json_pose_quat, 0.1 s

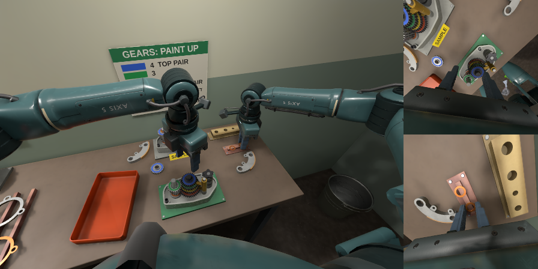R 495 -295 24, -1 0 -100, 98 -19 -1, 22. L 390 -61 135, 0 -1 -100, -90 -44 0, 56. Base. Camera 109 -22 496, 70 -20 -69, -27 -96 0
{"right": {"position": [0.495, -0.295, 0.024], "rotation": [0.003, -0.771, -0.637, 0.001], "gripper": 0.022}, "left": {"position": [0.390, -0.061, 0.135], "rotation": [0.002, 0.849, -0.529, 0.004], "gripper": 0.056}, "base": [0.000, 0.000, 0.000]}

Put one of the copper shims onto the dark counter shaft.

{"right": {"position": [0.496, -0.294, 0.028], "rotation": [0.003, -0.776, -0.630, 0.001], "gripper": 0.000}, "left": {"position": [0.394, -0.057, 0.134]}}
